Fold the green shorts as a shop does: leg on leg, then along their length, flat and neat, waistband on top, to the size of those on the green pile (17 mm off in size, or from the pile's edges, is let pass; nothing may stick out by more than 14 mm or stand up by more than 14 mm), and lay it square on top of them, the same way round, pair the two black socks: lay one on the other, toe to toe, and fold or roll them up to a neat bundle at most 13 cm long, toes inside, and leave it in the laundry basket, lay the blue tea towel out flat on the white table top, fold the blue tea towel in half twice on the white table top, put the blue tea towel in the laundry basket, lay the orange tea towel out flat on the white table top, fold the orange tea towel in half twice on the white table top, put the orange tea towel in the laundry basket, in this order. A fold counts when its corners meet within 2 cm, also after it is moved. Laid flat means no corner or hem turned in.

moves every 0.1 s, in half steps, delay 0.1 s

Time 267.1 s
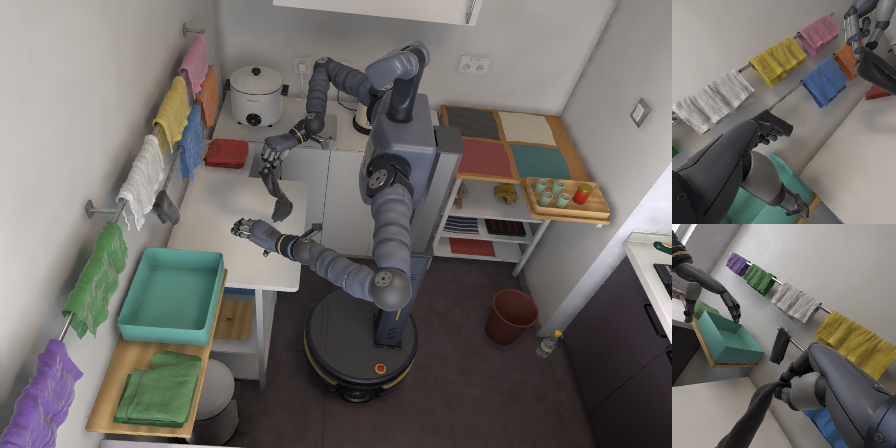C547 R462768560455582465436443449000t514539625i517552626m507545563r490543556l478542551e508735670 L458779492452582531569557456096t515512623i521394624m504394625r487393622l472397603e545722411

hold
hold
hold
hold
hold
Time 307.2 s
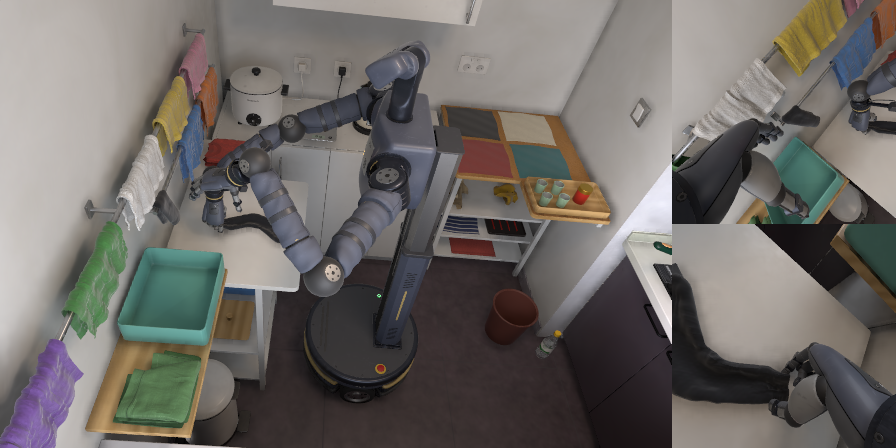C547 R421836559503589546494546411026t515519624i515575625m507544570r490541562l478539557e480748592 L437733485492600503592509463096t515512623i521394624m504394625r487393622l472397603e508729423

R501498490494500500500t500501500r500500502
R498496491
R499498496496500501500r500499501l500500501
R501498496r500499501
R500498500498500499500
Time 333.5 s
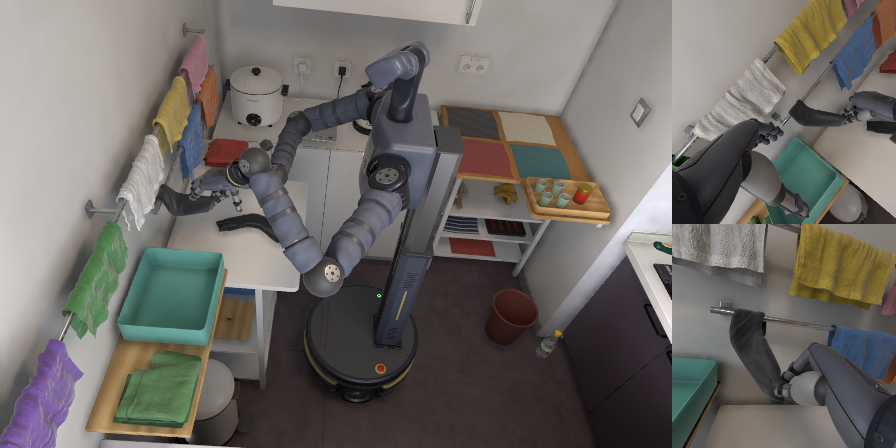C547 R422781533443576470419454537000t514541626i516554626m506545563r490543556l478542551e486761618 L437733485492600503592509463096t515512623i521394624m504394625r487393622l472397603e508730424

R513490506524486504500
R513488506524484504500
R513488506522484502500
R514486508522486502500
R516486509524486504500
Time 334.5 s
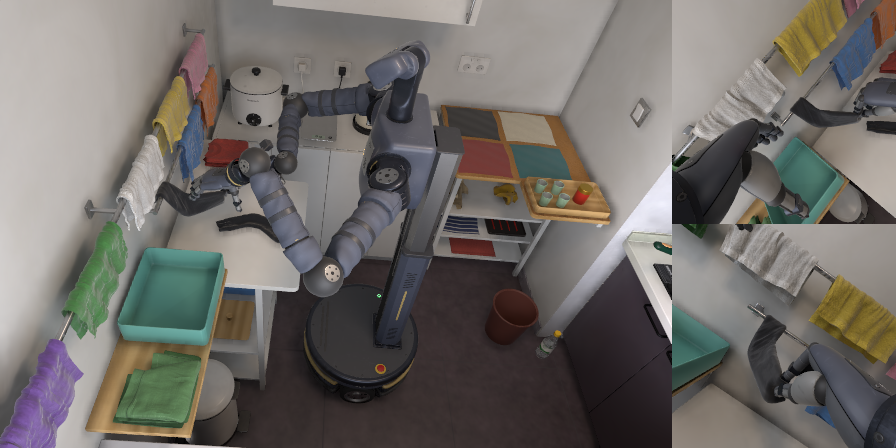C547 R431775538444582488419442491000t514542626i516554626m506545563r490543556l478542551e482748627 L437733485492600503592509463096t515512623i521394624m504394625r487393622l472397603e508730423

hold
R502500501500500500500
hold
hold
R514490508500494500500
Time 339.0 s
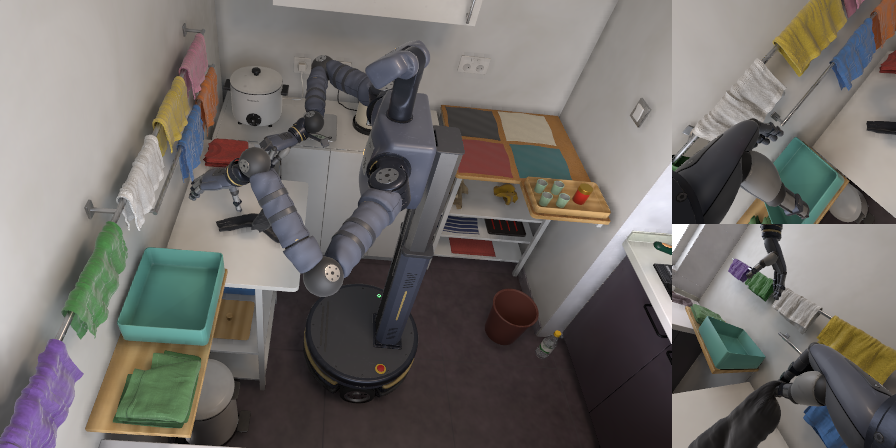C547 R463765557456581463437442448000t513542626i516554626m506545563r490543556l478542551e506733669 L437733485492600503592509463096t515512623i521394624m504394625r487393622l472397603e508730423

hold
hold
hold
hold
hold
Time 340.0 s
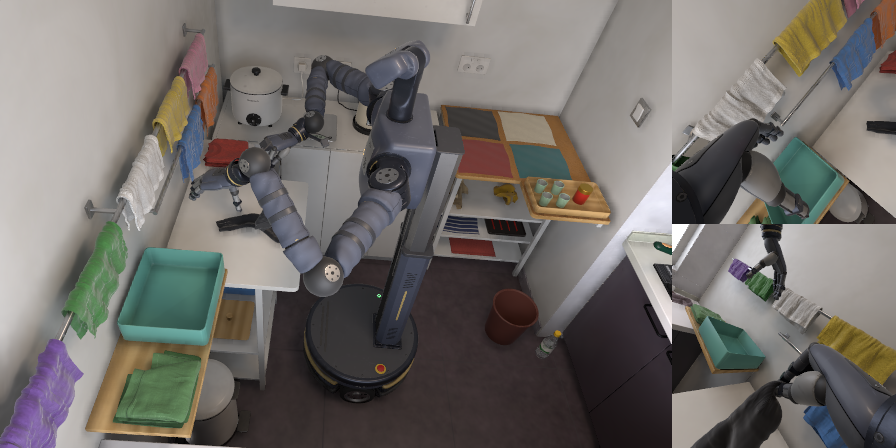C547 R463765557456581463437442448000t513542626i516554626m506545563r490543556l478542551e506733669 L437733485492600503592509463096t515512623i521394624m504394625r487393622l472397603e508730423

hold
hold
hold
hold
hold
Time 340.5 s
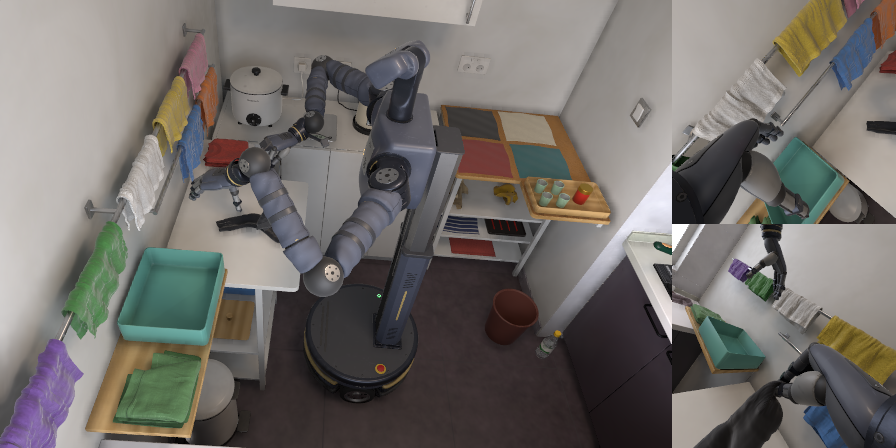C547 R463765557456581463437442448000t513542626i516554626m506545563r490543556l478542551e506733669 L437733485492600503592509463096t515512623i521394624m504394625r487393622l472397603e508730423

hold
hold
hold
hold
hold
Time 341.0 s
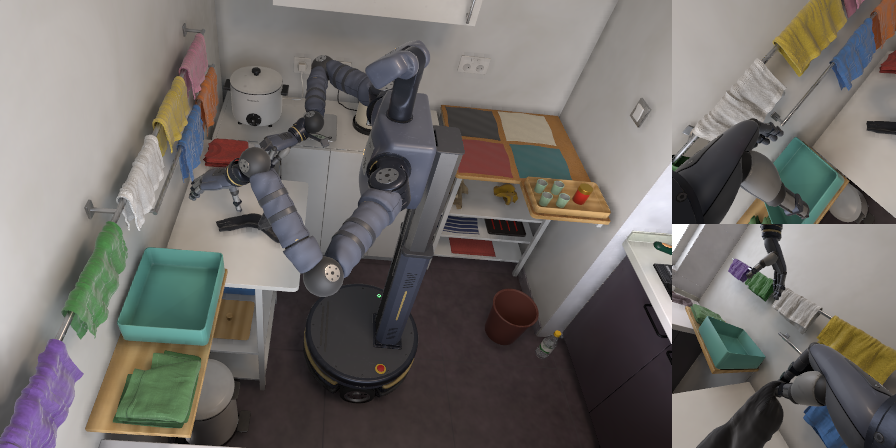C547 R463765557456581463437442448000t513542626i516554626m506545563r490543556l478542551e506733669 L437733485492600503592509463096t515512623i521394624m504394625r487393622l472397603e508730423

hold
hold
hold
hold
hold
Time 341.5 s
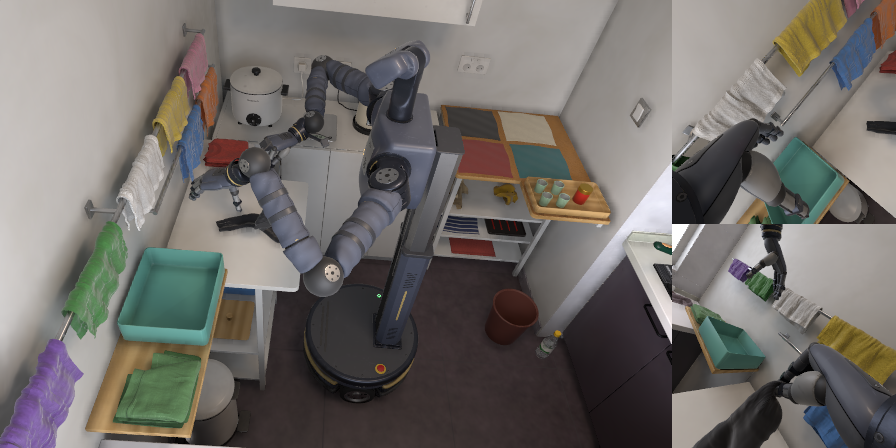C547 R463765557456581463437442448000t513542626i516554626m506545563r490543556l478542551e506733669 L437733485492600503592509463096t515512623i521394624m504394625r487393622l472397603e508730423

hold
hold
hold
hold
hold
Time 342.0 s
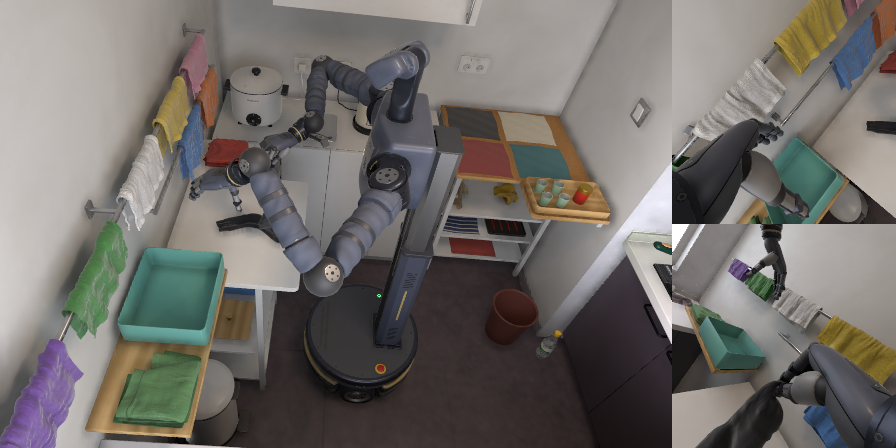C547 R463765557456581463437442448000t513542626i516554626m506545563r490543556l478542551e506733669 L437733485492600503592509463096t515512623i521394624m504394625r487393622l472397603e508730423

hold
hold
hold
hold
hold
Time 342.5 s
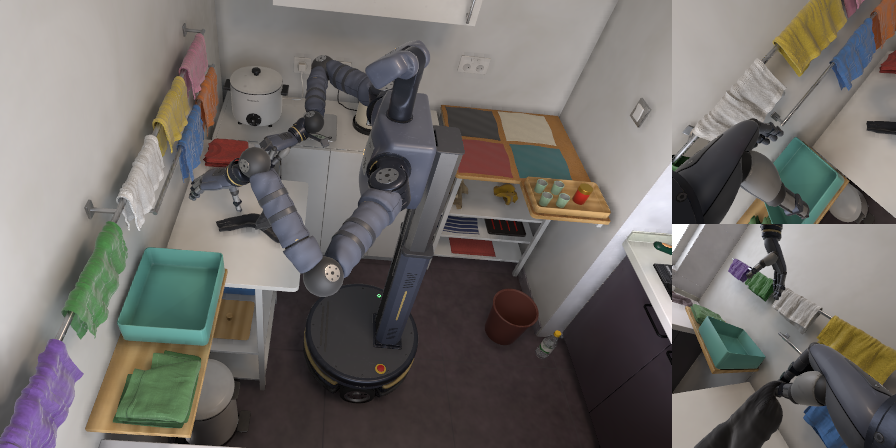C547 R463765557456581463437442448000t513542626i516554626m506545563r490543556l478542551e506733669 L437733485492600503592509463096t515512623i521394624m504394625r487393622l472397603e508730423

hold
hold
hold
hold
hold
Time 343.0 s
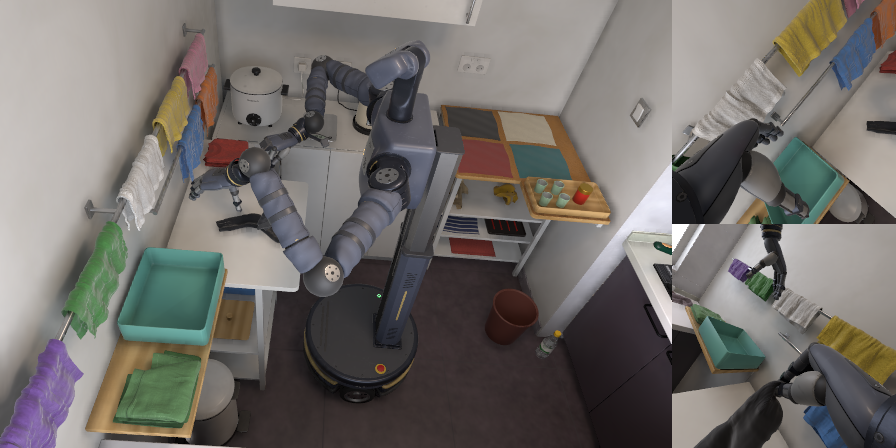C547 R463765557456581463437442448000t513542626i516554626m506545563r490543556l478542551e506733669 L437733485492600503592509463096t515512623i521394624m504394625r487393622l472397603e508730423

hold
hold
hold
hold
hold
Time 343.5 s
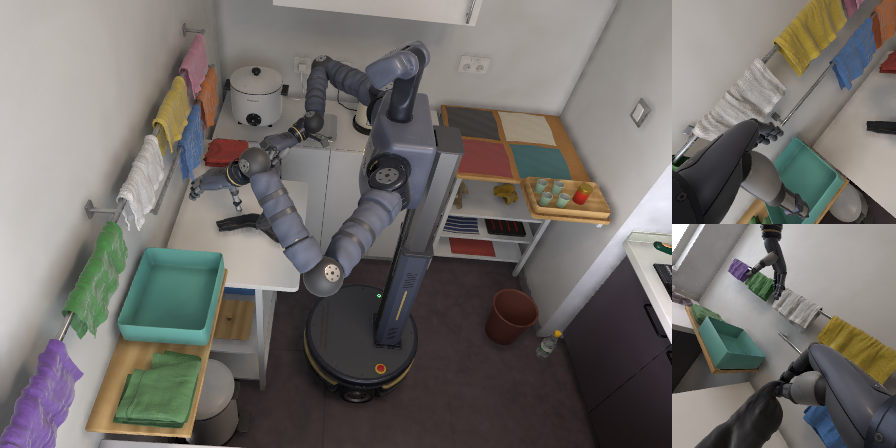C547 R463765557456581463437442448000t513542626i516554626m506545563r490543556l478542551e506733669 L437733485492600503592509463096t515512623i521394624m504394625r487393622l472397603e508730423

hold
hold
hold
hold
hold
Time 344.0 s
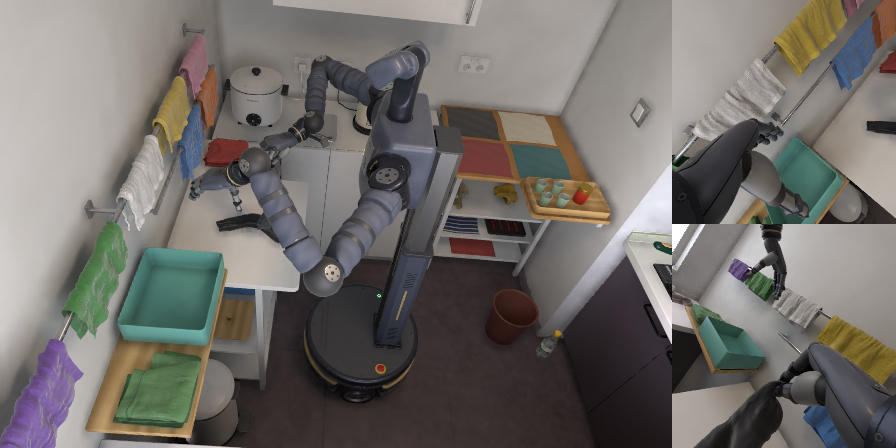C547 R463765557456581463437442448000t513542626i516554626m506545563r490543556l478542551e506733669 L437733485492600503592509463096t515512623i521394624m504394625r487393622l472397603e508730423

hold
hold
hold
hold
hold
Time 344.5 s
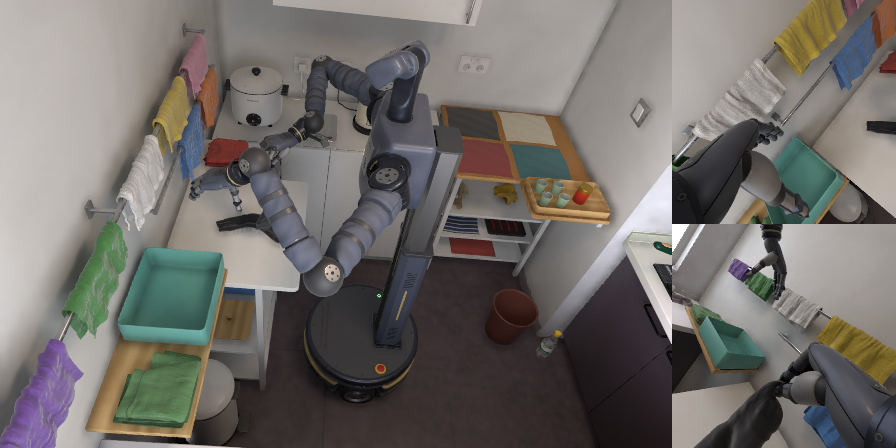C547 R463765557456581463437442448000t513542626i516554626m506545563r490543556l478542551e506733669 L437733485492600503592509463096t515512623i521394624m504394625r487393622l472397603e508730423

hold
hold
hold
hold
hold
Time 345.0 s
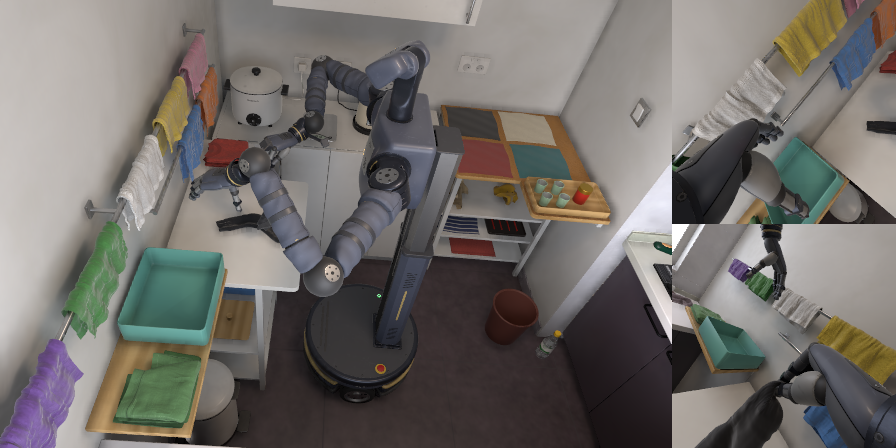C547 R463765557456581463437442448000t513542626i516554626m506545563r490543556l478542551e506733669 L437733485492600503592509463096t515512623i521394624m504394625r487393622l472397603e508730423

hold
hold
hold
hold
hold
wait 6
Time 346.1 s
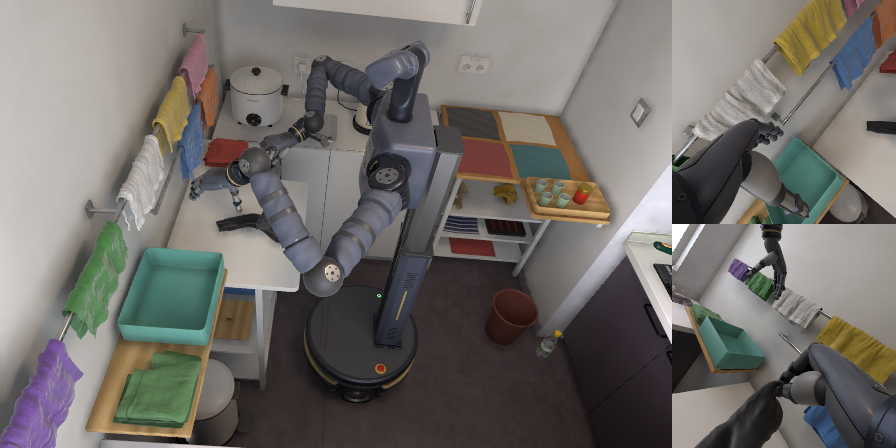C547 R463765557456581463437442448000t513542626i516554626m506545563r490543556l478542551e506733669 L437733485492600503592509463096t515512623i521394624m504394625r487393622l472397603e508730423

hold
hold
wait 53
R502500501502496499500
R504502499504492499500
R504502499505488497500
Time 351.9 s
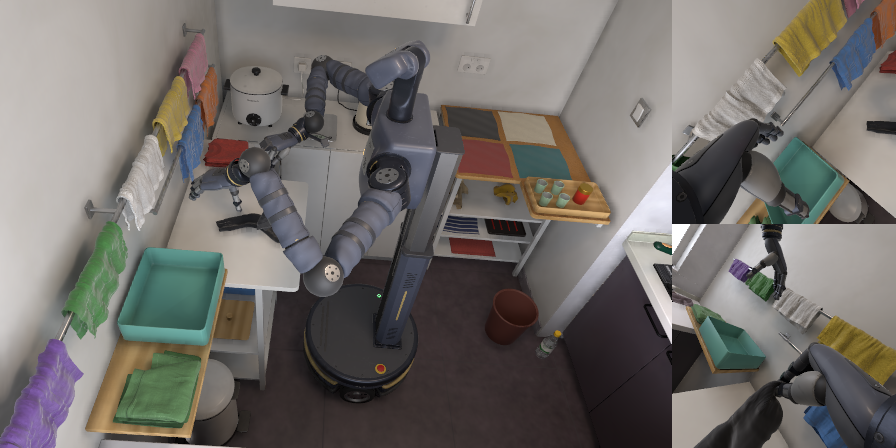C547 R463765557456582463438443447000t513542626i516554626m506545563r490543556l478542551e506733669 L437733485492600503592509463096t515512623i521394624m504394625r487393622l472397603e508730423

R507500498505486497500
R509500498507484496500
R509502498507484496500
R509500498507484496500
R511502497505482495500
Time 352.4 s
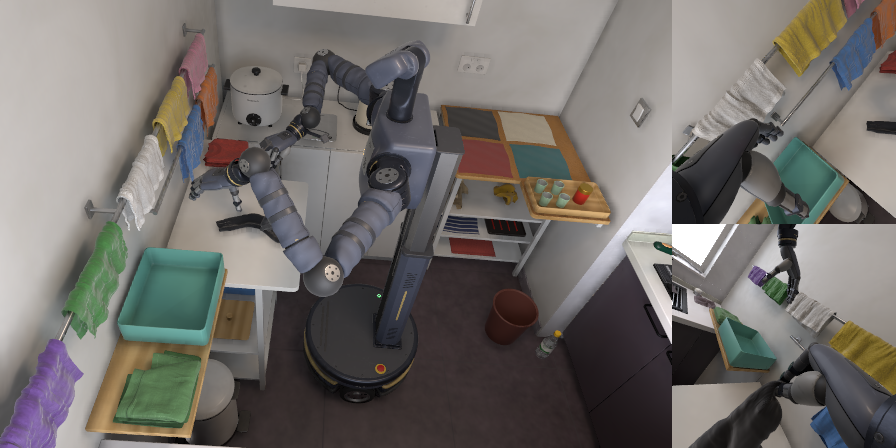C547 R465765557463585463444448436000t513542626i516554626m506545563r490543556l478542551e506727670 L437733485492600503592509463096t515512623i521394624m504394625r487393622l472397603e508730423

R509500496505482495500
R509500498507484496500
R509500496507484496500
R509502496507482496500
R509502496507482496500
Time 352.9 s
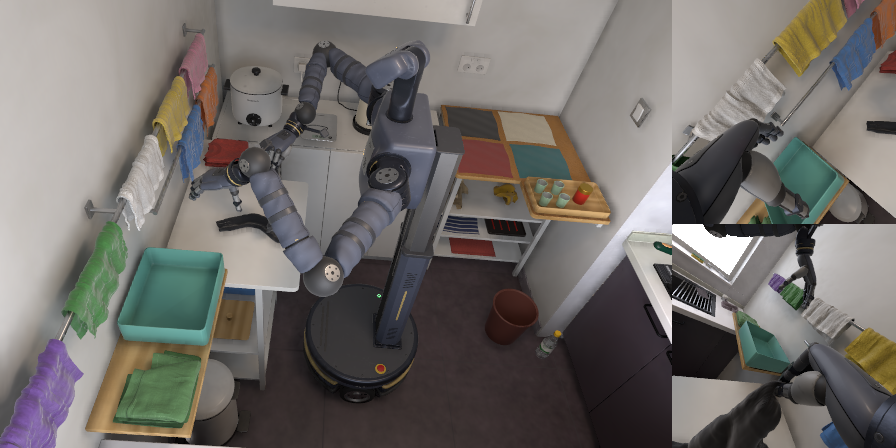C547 R468766556472589463452454425000t513542626i516554626m506545563r490543556l478542551e506719670 L437733485492600503592509463096t515512623i521394624m504394625r487393622l472397603e508730423

R509500496507484498500
R511500497507484496500
R511502497507482496500
R509502496507482496500
R509500496505484495500
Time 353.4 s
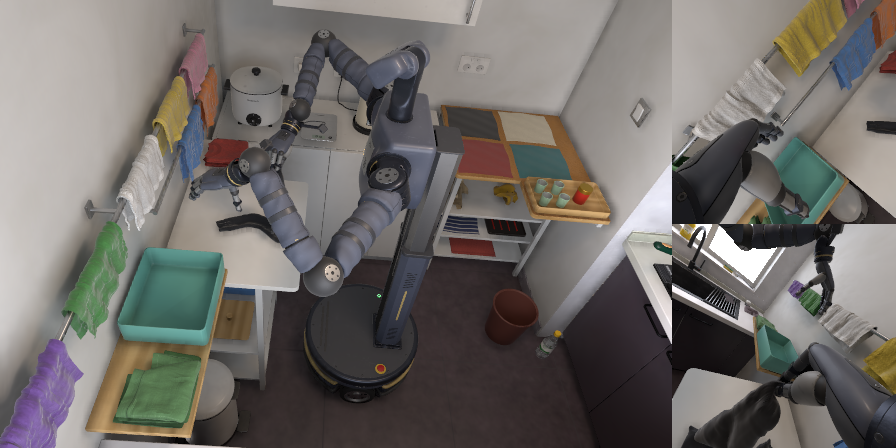C547 R471766555481592465464460416000t513542626i516554626m506545563r490543556l478542551e504707667 L437733485492600503592509463096t515512623i521394624m504394625r487393622l472397603e508730423

R509500496507484496500
R509502496507484496500
R510502494507482496500
R509500496507482496500
R509500496507484496500
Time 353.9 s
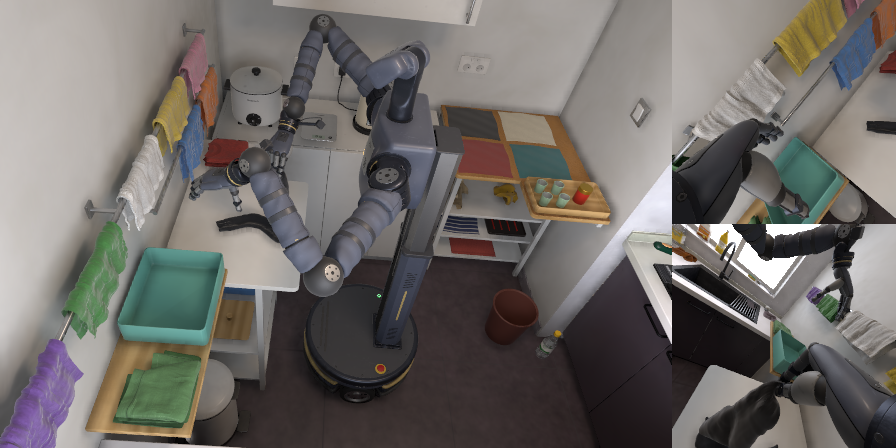C547 R473767554490594468476467409000t513542626i516554626m506545563r490543556l478542551e502688657 L437733485492600503592509463096t515512623i521394624m504394625r487393622l472397603e508730423

R507500498507486496500
R507502498505488497500t505531487
R504502499504492499500
R504500501502496499500
hold
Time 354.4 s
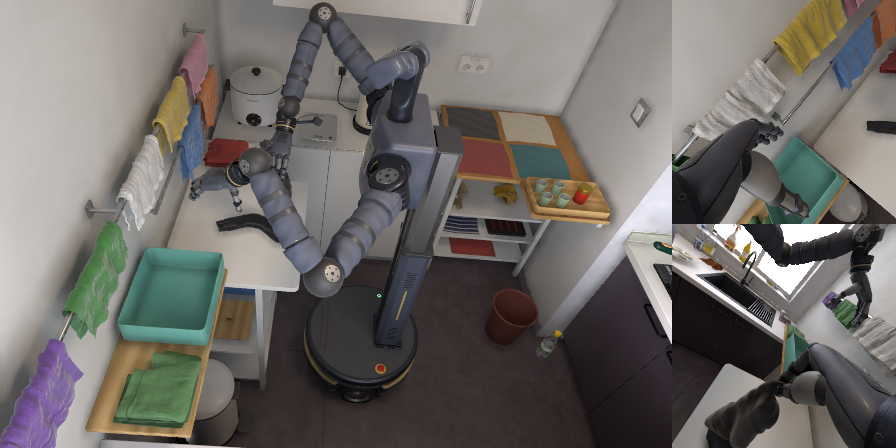C547 R475767554496596473487473405000t513542626i516554626m506545563r490543556l478542551e501675644 L437733485492600503592509463096t515512623i521394624m504394625r487393622l472397603e508730424

hold
R500500500
hold
hold
hold
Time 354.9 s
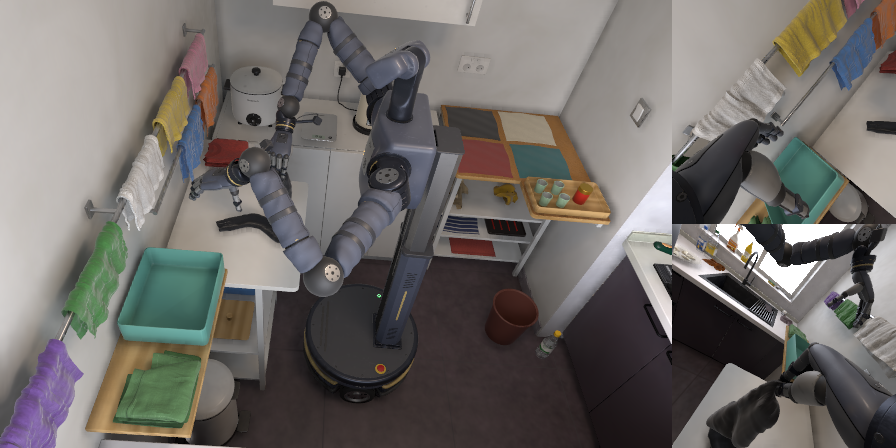C547 R476767554496596473487473405000t513542626i516554626m506545563r490543556l478542551e501674643 L437733485492600503592509463096t515512623i521394624m504394625r487393622l472397603e508730424

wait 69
R504502499
R507506496
R510512494
R511514497
R511516497498500501500
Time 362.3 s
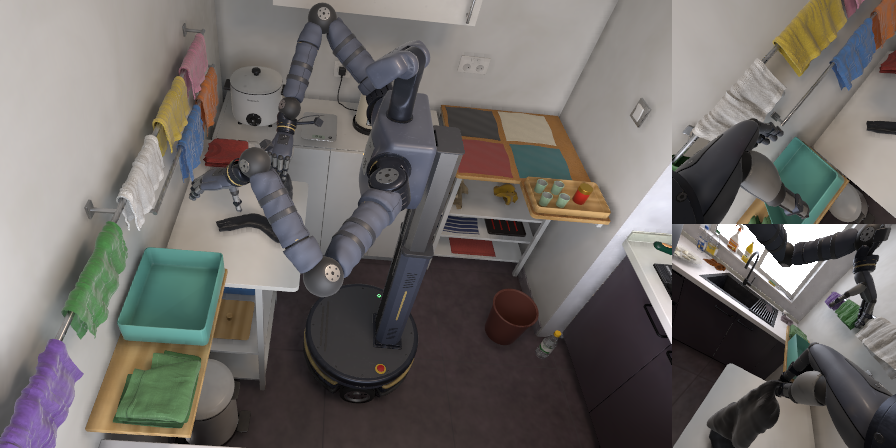C547 R477768553496596473487473405000t513542626i516554626m506545563r490543556l478542551e500676645 L437733485492600503592509463096t515512623i521394624m504394625r487393622l472397603e508730423

R509518496
R507518498
R505518497
R503518497
R500520500
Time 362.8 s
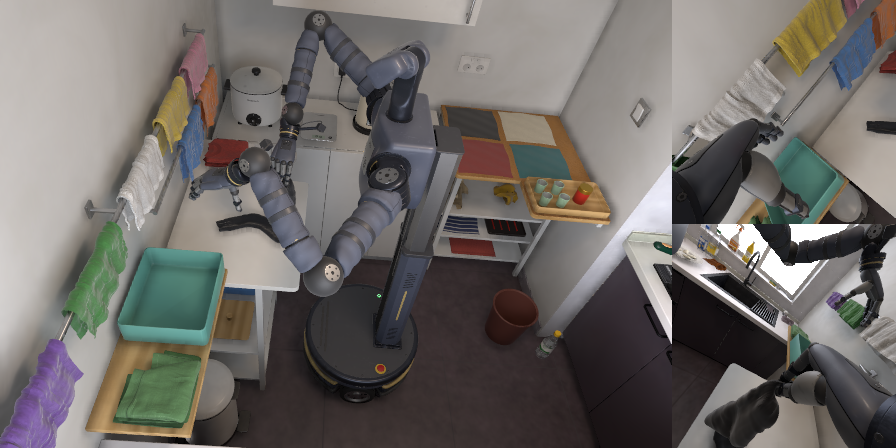C547 R479773552496596472487472405000t513542626i516554626m506545563r490543556l478542551e497685649 L437733486492600503592509463096t515512623i521394624m504394625r487393622l472397603e508730423

R499520502502500499500
R498520501
R498520501
R495518503502500501500
R493518504504502501500
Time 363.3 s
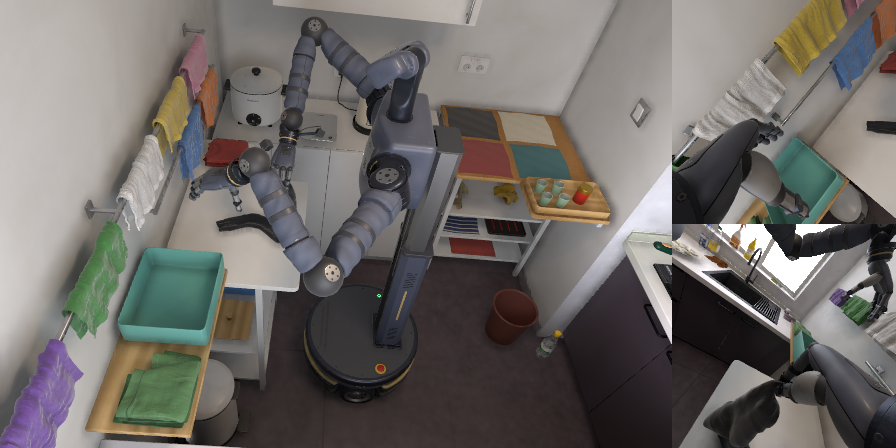C547 R479779553497596473487473405000t513542626i516554626m506545563r490543556l478542551e495690650 L437733485492600503592509463096t515512623i521394624m504394625r487393622l472397603e508730423

R493516504504502499500
R490514506
R488514505504500499500
R488514507
R488514507504502499500
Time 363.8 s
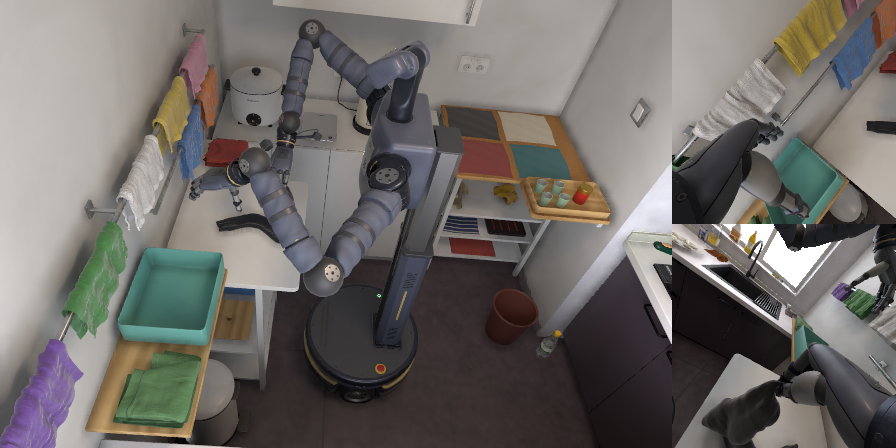C547 R476783554497597477486476404000t513542626i516554626m506545563r490543556l478542551e493691648 L437733485492600503592509463096t515512623i521394624m504394625r487393622l472397603e508730423

R485514508504502499500
R485514508504500499500
R485512508504500501500
R486512506504502501500
R488514507504500499500
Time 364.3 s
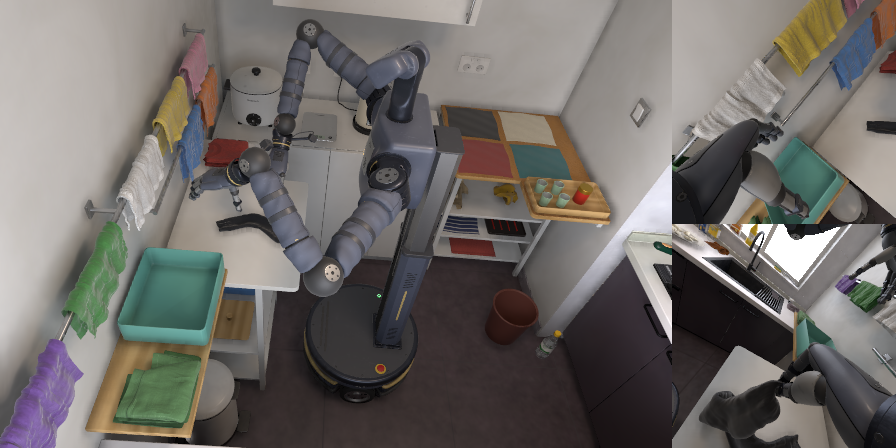C547 R473786556497598480485480403000t513542626i516554626m506545563r490543556l478542551e491690644 L437733485492600503592509463096t515512623i521394624m504394625r487393622l472397603e508730423

R488514507504500499500
R486512506504500499500
R488514507504500499500
R488512507504500499500
R488512507504500499500e494502490
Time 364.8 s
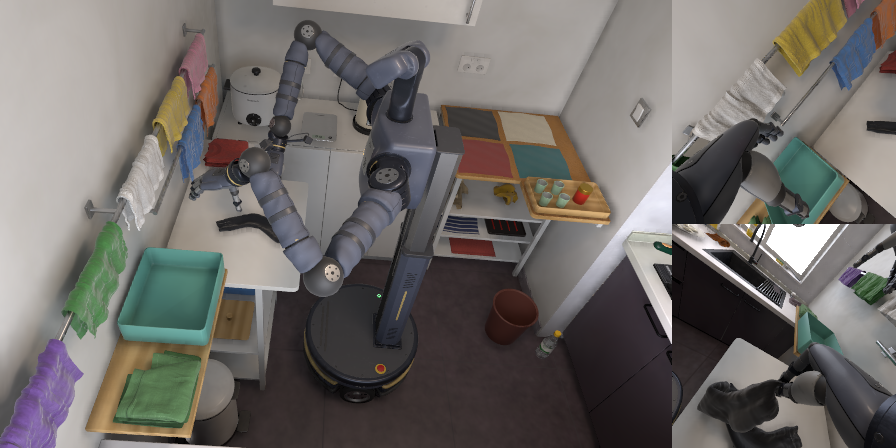C547 R469790558498599484485484402000t513542626i516554626m506545563r490543556l478542551e490689640 L437733485492600503592509463096t515512623i521394624m504394625r487393622l472397603e508730423

R486512506504500501500e495508496
R486514506504500501500e494510498
R488512507504500499500e495508496
R488512507504500499500e495506496
R490508506e497506497
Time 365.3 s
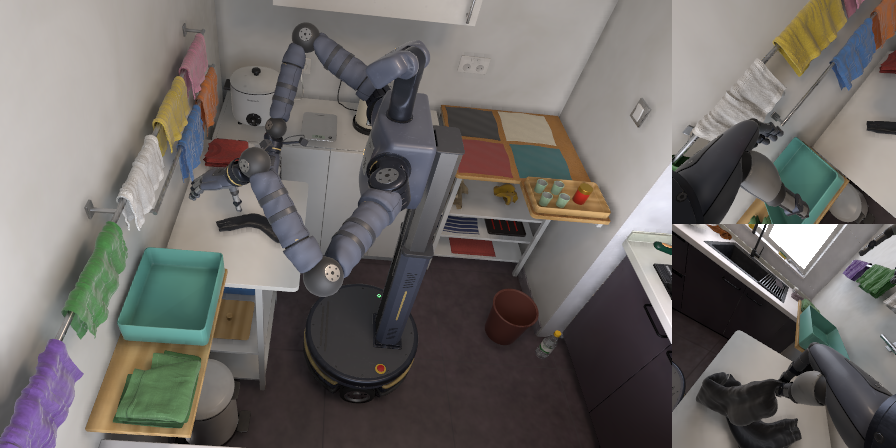C547 R465794560498599488485488402000t513542626i516554626m506545563r490543556l478542551e488690638 L437733485492600503592509463096t515512623i521394624m504394625r487393622l472397603e508730423

R493506504e498504499
Re499502498
R500500500502500501500
hold
hold
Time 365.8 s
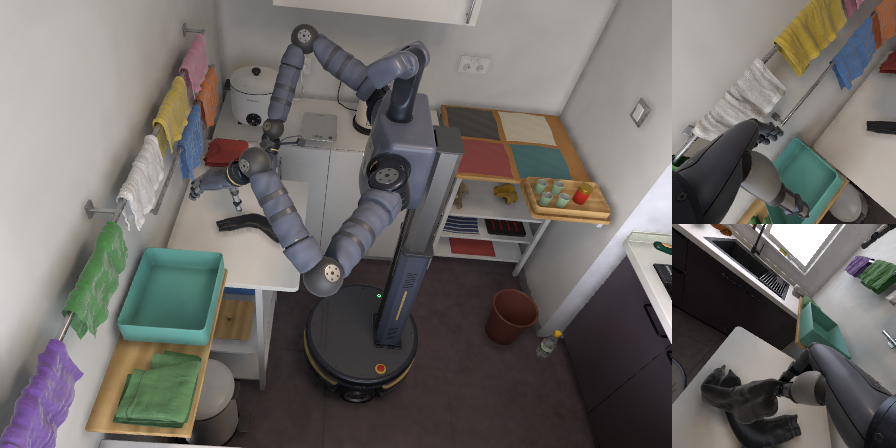C547 R463795561498599489485489402000t513542626i516554626m506545563r490543556l478542551e487691637 L437733485492600503592509463096t515512623i521394624m504394625r487393622l472397603e508730424

R500500500
hold
hold
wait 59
R497500503e500504506
R495500505501500498500e502506509
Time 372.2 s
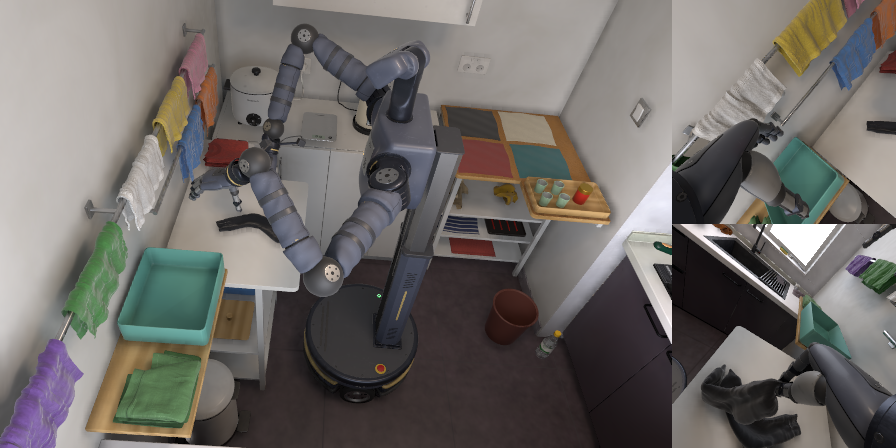C547 R464795561498599490485489402000t513542626i516554626m506545563r490543556l478542551e487691637 L437733485492600503592509463096t515512623i521394624m504394625r487393622l472397603e508730424

R492498508e502504507
R489498511e501502502
R484500512502500501500e501500504
R484500512e501502504
R487500511502498499500e499502502
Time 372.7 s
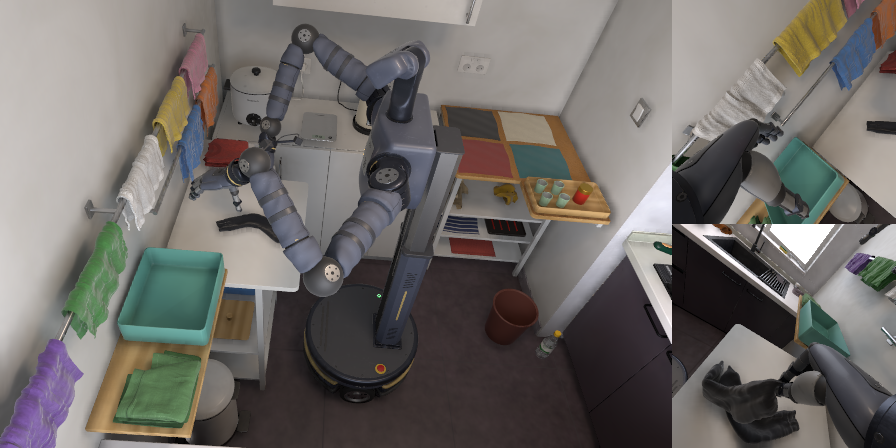C547 R461795563498600490485490402000t513542626i516554626m506545563r490543556l478542551e488691639 L437733485492600503592509463096t515512623i521394624m504394625r487393622l472397603e508730424

R485500510e500502500
R485500510502498499500e500502500
R485500510e500502500
R485500510504500501500e499500498
R485502508504500499500e497500495
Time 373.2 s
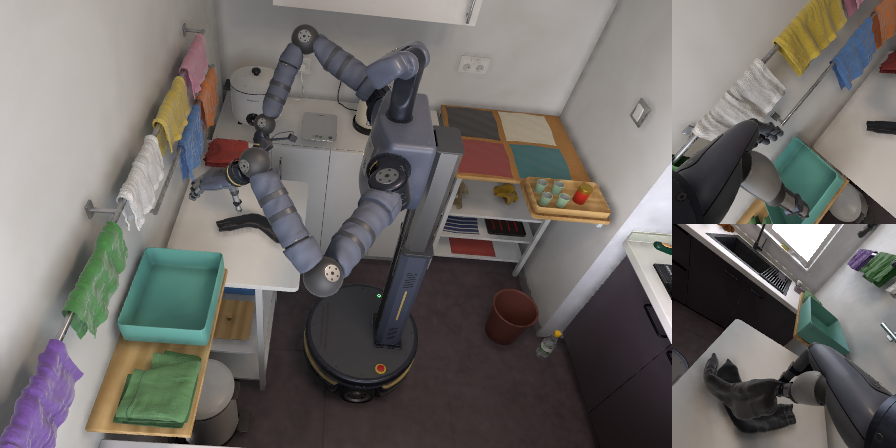C547 R457795566500600492486492401000t513542626i516554626m506545563r490543556l478542551e488692639 L437733485492600503592509463096t515512623i521394624m504394625r487393622l472397603e508730424

R483502508504498499500e495502495
R483504508504498499500e496502493
R483504508504500499500e496502493
R486506506504500499500e496504493
R484506506504498501500e494504492
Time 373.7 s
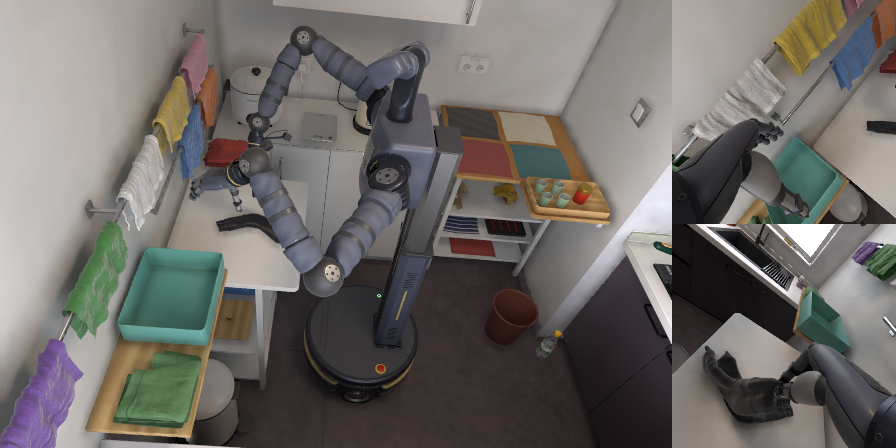C547 R452796568500600496487496401000t513542626i516554626m506545563r490543556l478542551e487693638 L437733485492600503592509463096t515512623i521394624m504394625r487393622l472397603e508730423

R486506506504498501500e494506492
R488504505504500499500e495504495
R493504502e497504495
R496502501502500501500
hold
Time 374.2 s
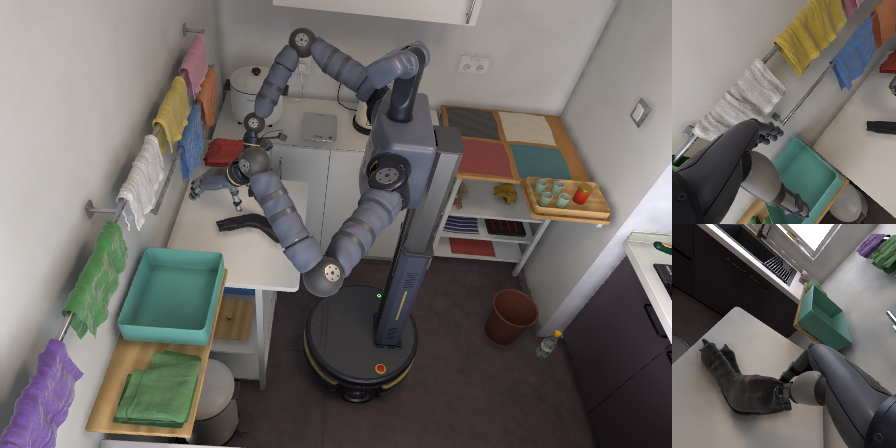C547 R449797570501600499487499401000t513542625i516554626m506545563r490543556l478542551e486694636 L437733485492600503592509463096t515512623i521394624m504394625r487393622l472397603e508730423

hold
hold
hold
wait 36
R498500499
R495500496
